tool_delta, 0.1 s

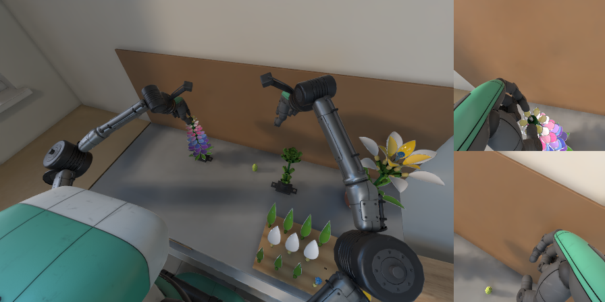R 115 442 491, -30 95 9, 26 0 96, 11, tips 17 28 106, 17 66 108, 6 43 74, -10 40 66, -21 39 59. L -195 516 609, 31 95 6, 23 -2 -97, 11, tips 18 -28 106, 18 -65 108, 6 -43 73, -10 -41 64, -22 -39 57. Base. Camera 761, -7 76 64, 100 10 0

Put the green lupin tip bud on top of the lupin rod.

R500500500500500500501t500500500m500500500r500500500l500500500 L495501483499500502501t500500500i500500500m501500501r500500501l500500502 B500500500
